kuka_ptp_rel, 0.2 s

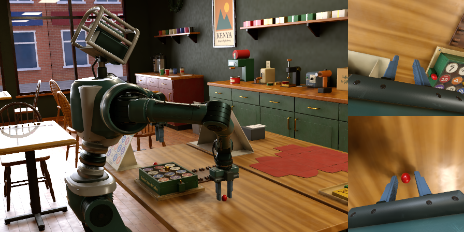R joints 88 48 -122 102 -98 56 -34, 422 -243 18, 0 2 -100, 100 1 0, 40. L joints 109 66 -122 118 -90 74 49, 385 299 151, -1 0 -100, 0 -100 0, 34. Torso joints 434. Base. Camera -385 -1510 621, 42 89 -18, 90 -44 -4

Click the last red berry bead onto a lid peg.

R: GRIP(0.8)
